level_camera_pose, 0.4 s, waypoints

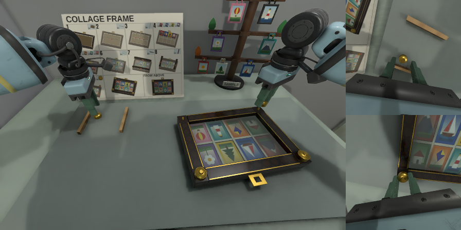R 295 289 360, 0 100 0, -86 0 -50, 25. L -271 318 364, 0 100 0, 23 0 -97, 39. Base. Camera 376, 0 70 71, 100 0 0
R574572340500600500414500450025 L432580341500600500523500403039 B500500500

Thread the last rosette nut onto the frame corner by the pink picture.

R574576341500600501415501447020 L432579341
